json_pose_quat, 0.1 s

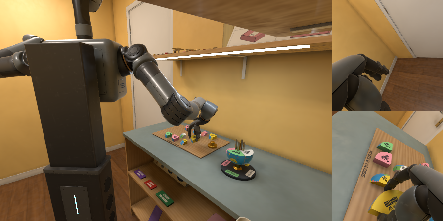R 267 -494 80, -7 1 -100, 89 44 -6, 75, tips 16 29 123, 27 87 125, 6 153 101, -16 87 120. L 417 443 463, 0 -1 -100, -100 -1 0, 96, tips 17 13 122, 29 -106 123, 6 -107 125, -18 -107 121. Base. Camera -666 -384 495, 97 7 -25, 6 -100 -1
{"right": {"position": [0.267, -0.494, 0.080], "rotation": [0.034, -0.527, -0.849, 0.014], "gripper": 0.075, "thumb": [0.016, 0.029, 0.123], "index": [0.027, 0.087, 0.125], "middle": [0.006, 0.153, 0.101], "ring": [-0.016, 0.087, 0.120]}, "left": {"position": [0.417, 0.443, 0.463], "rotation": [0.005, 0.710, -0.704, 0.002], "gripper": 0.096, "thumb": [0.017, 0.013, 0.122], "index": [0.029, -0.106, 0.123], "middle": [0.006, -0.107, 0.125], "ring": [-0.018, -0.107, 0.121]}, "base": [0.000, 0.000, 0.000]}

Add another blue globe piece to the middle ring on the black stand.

{"right": {"position": [0.245, -0.520, 0.118], "rotation": [0.036, -0.640, -0.767, 0.009], "gripper": 0.060, "thumb": [0.018, 0.037, 0.121], "index": [0.026, 0.079, 0.125], "ring": [-0.016, 0.085, 0.120]}, "left": {"position": [0.416, 0.444, 0.463]}}
